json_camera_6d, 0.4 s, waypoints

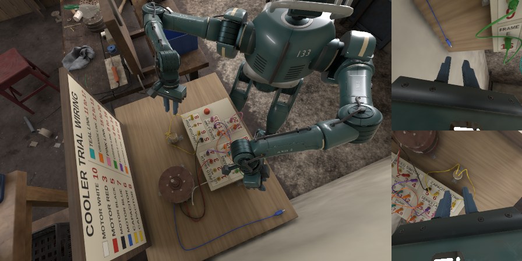R -99 -83 721, -6 65 75, -91 -34 22, 25. L 240 191 639, 51 62 60, 29 -78 56, 25. Base. Camera 1598, -8 -41 -91
{"right": {"position": [-0.099, -0.083, 0.721], "rotation": [-0.404, 0.674, -0.619, -0.913, -0.343, 0.222], "gripper": 0.025}, "left": {"position": [0.240, 0.191, 0.639], "rotation": [-0.810, 0.113, 0.575, 0.286, -0.780, 0.557], "gripper": 0.025}, "base": [0.000, 0.000, 0.000]}

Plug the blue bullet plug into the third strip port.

{"right": {"position": [-0.099, -0.083, 0.721], "rotation": [-0.404, 0.674, -0.619, -0.913, -0.343, 0.222], "gripper": 0.025}, "left": {"position": [0.311, 0.306, 0.683], "rotation": [-0.591, 0.047, 0.805, 0.405, -0.846, 0.347], "gripper": 0.025}, "base": [0.000, 0.000, 0.000]}
